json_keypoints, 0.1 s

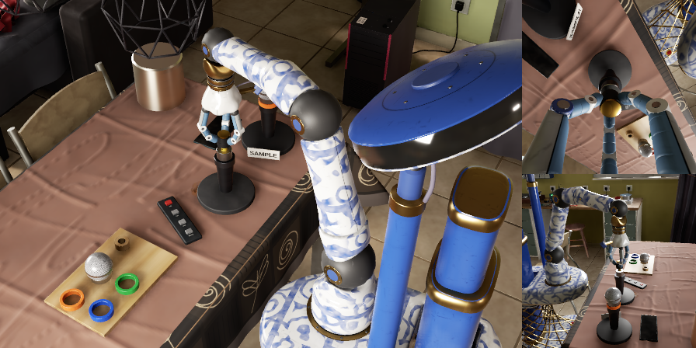R 443 -210 943, 0 0 -100, -23 97 0, 25, tips 0 -18 146, 19 12 146, -17 11 145. Base. Camera -189 1031 2109, 29 -67 -68, -92 -40 0
{"arm": {"points": [443.2, -208.9, 1063.0, 448.6, -231.5, 943.1, 438.1, -187.5, 942.9], "thumb": [0.0, -18.4, 146.2], "index": [19.5, 12.1, 146.2], "middle": [-17.5, 10.6, 145.4]}, "base": [0.0, 0.0, 0.000]}

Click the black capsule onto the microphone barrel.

{"arm": {"points": [443.2, -208.9, 1049.8, 446.9, -224.0, 929.9, 440.0, -195.1, 929.7], "thumb": [0.0, 5.1, 133.8], "index": [-10.6, -6.7, 126.0], "middle": [9.8, -5.2, 128.0]}, "base": [-0.1, 0.0, 0.000]}
